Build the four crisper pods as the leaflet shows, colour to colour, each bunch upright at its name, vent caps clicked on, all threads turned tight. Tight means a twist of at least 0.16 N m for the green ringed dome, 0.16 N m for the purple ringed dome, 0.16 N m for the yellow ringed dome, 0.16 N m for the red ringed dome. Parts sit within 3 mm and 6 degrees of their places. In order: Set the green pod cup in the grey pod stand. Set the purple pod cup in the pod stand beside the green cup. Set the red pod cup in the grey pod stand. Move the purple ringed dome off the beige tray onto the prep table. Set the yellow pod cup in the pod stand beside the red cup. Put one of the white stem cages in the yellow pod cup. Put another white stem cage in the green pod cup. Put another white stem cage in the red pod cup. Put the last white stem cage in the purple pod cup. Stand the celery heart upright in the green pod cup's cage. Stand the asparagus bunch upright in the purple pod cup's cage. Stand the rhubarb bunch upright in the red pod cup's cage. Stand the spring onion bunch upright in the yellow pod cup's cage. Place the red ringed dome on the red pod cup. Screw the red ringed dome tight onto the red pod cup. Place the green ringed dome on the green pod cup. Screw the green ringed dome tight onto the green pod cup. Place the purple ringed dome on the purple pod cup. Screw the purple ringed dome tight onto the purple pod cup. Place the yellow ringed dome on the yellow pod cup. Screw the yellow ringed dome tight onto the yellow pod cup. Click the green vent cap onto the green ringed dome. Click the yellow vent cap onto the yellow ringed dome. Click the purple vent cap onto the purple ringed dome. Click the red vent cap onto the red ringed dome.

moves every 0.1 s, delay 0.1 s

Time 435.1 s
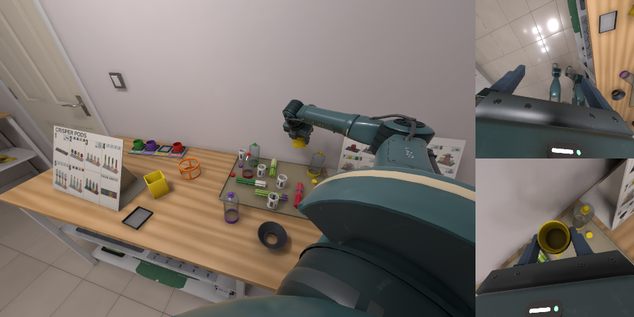C535 R575593415543580542570500429057e591544328 L382550273500600499575501566110e385506199 E459536

hold
hold
B503502500
B509508500
B518516501
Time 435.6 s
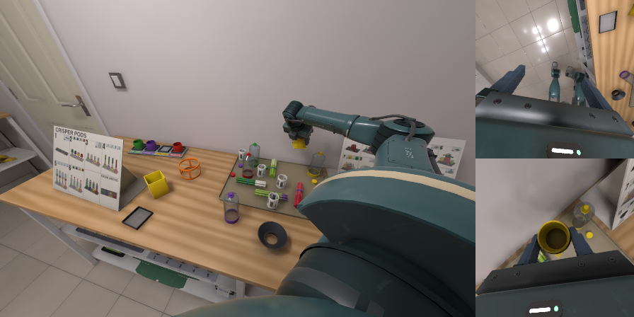C535 R574593415543580542570500429057e589544329 L382550273500600499575501566110e383506199 E459536

B527523501
B534528501
B537531501
B536531501
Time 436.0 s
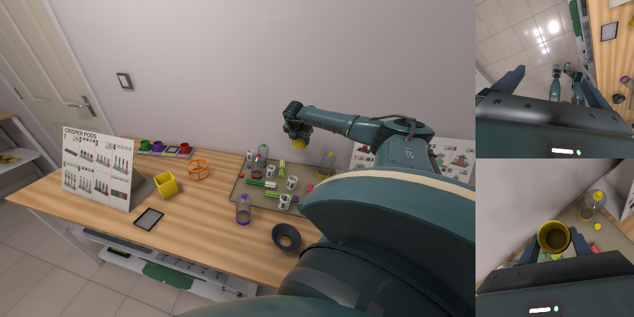C535 R575593415543580542570500429057e588544329 L382550273500600499575501566110e382506199 E459536

B533528501
B527522501
B519516500
B509508500
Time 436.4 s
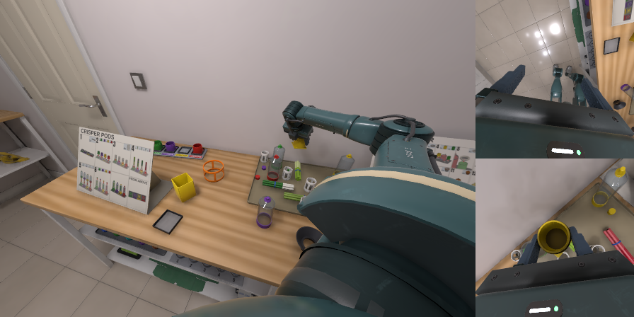C535 R575593415544580542570499429057e590544329 L382550273500600499575501566110e384506199 E459536

B505503500
B509504500
B519510500
B529516501
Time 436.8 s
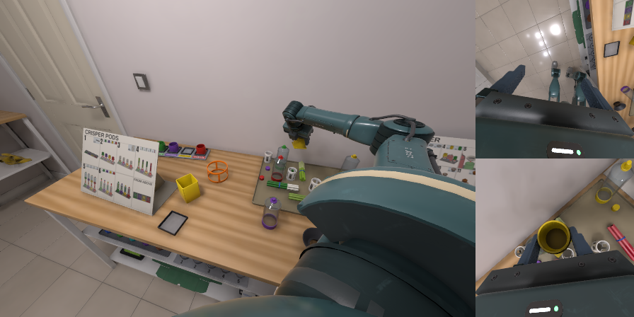C535 R574593415543580542570500429057e588544329 L382549273499600499575501566110e382506200 E459536

R497499500 B538521501
B545524500
B550527500
B555530501
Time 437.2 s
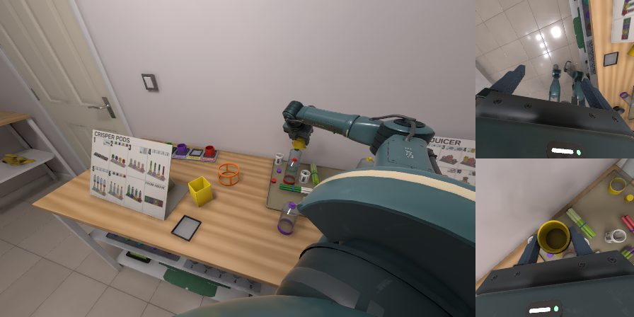C535 R574593415543580542570500429057e590544328 L382550273500600499575501566110e384506199 E459536

B558532501
B559532501
B559532501
B557531500
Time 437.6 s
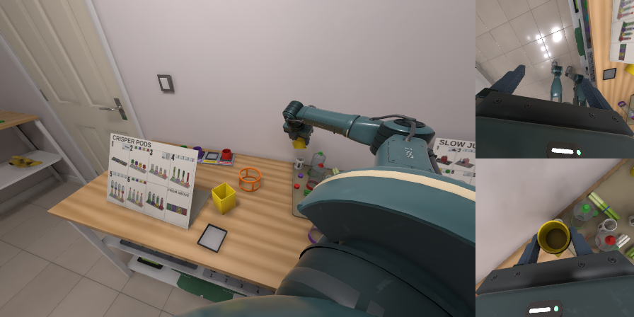C535 R575593415543580542570500429057e587544330 L382550273500600499575501566110e381506200 E459536

B554530500
B549527501
B543523501
B536519500
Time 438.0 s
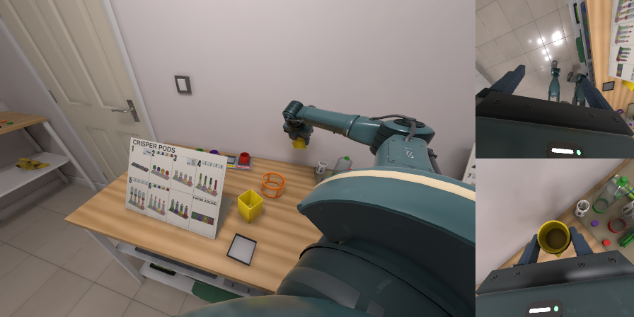C535 R575593415543580542570499429057e589544329 L382550273500600499575501566110e383506200 E459536

B527515500
B519511500
B510505500
hold
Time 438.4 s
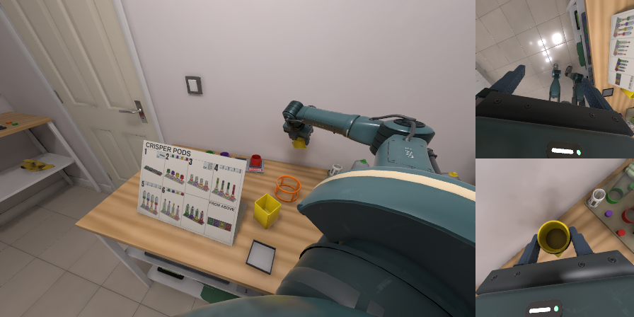C535 R575593415544580542570499429057e591544329 L382550273500600499575501566110e385506199 E459536

hold
hold
hold
hold
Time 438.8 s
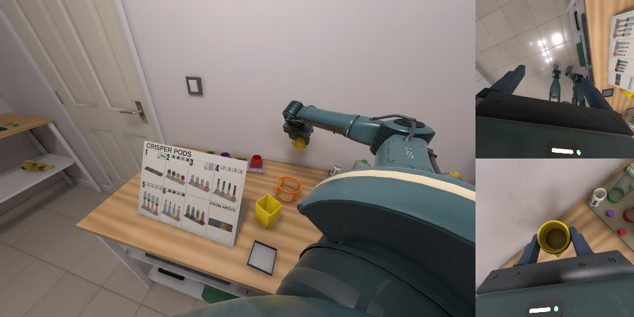C535 R575593415543580542570500429057e590544329 L382550273500600499575501566110e385506199 E459536

hold
R500499500
R496492501500498500500
R489486504500493500500
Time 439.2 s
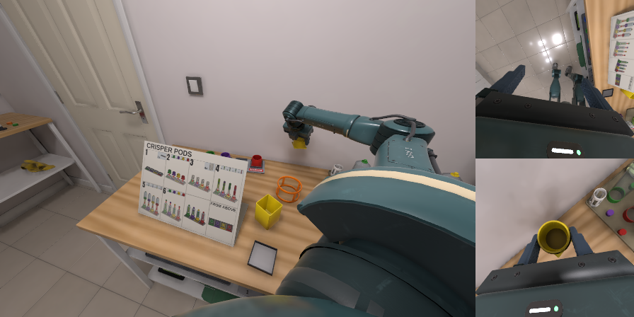C535 R574592415543580543571500430057e590544328 L382550273500600499575501566110e385506199 E459536

R472489509500483500500
R455496514500472500500
R444506517500466500500
R441514517500464501500
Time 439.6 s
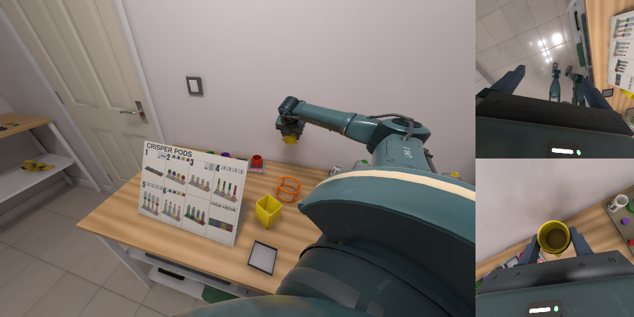C535 R554591422521580556594499466057e588545330 L382550273500600499575501566110e385506199 E459536

R441520516500463501500
R441522515500463501500
R441525515500464500500
R443527514500465500500
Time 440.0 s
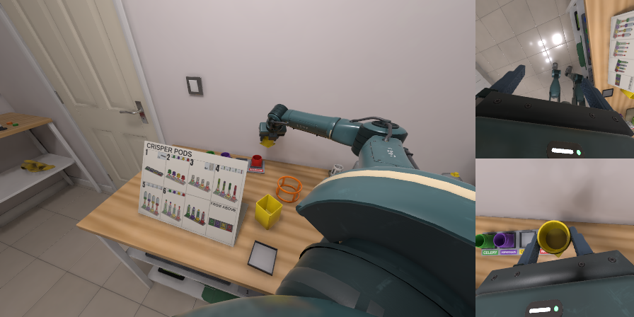C535 R531599428493580560599500513057e581549335 L382550273500600499575501566110e385506199 E459536

R445531513500466500500
R449534511500468501500
R457539509501473501500
R468540507501479500500
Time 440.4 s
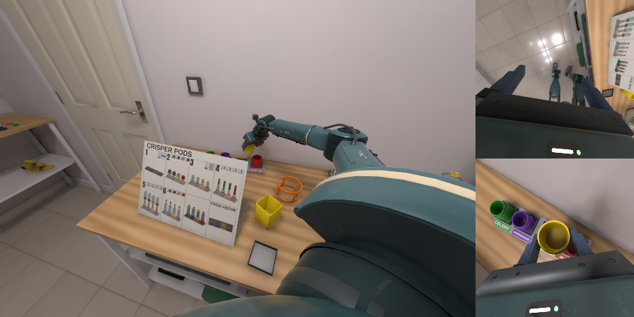C535 R510614433466580550583500556057e566557341 L382550273500600499575501566110e385506199 E459536

R482532504500488500500
R493521501
R500512500500499500500
R501506500
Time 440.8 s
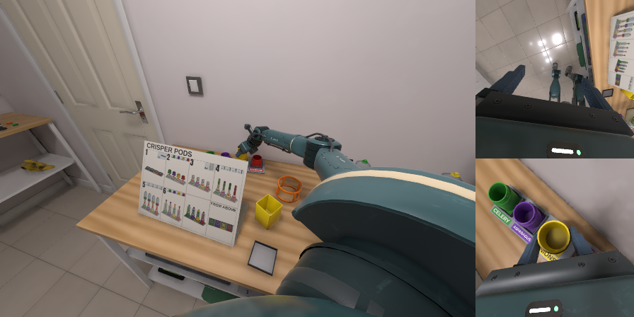C535 R505624434460580546576500565057e558563342 L382550273500600499575501566110e385506199 E459536

hold
hold
R500500500
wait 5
R501500499
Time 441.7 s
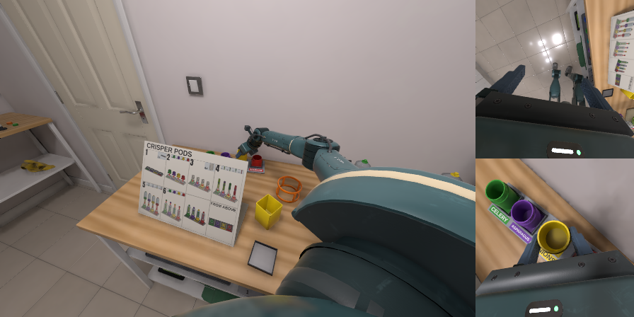C535 R505625434461580546576500565057e558563342 L382550273500600499575501566110e385506199 E459536

hold
hold
hold
R498506501
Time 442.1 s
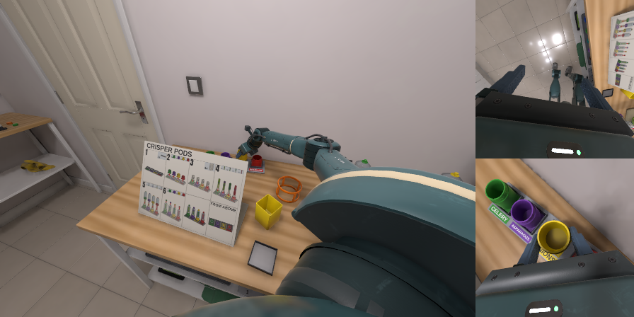C535 R505625434461580546576500565057e558563342 L382550273500600499575501566110e385506199 E459536

R496512501500501500500
R496514501
R499513501
R500511500
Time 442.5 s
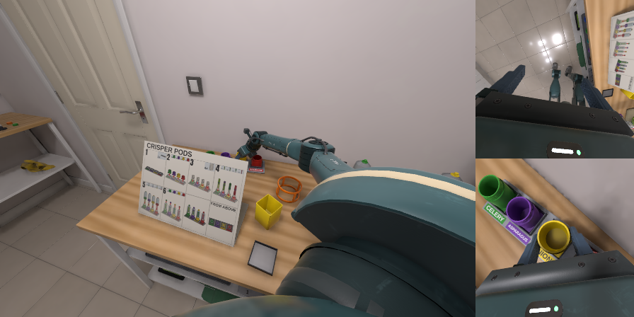C535 R504631434461580546576500565057e554566342 L382550273500600499575501566110e385506199 E459536

R500510500
R500507500500502500500
R500502500500503500500
R501500500500504500500
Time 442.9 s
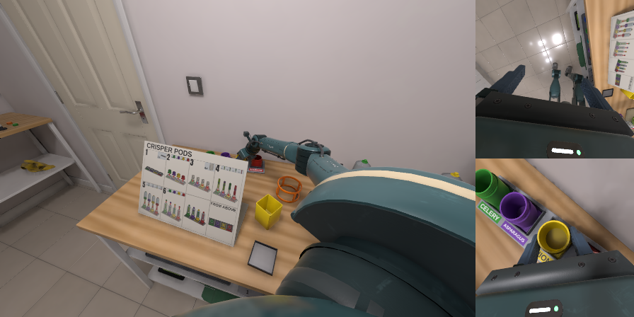C535 R504633434462580547578500563057e553567342 L382550273500600499575501566110e385506199 E459536

R501500500500504500500
hold
hold
hold
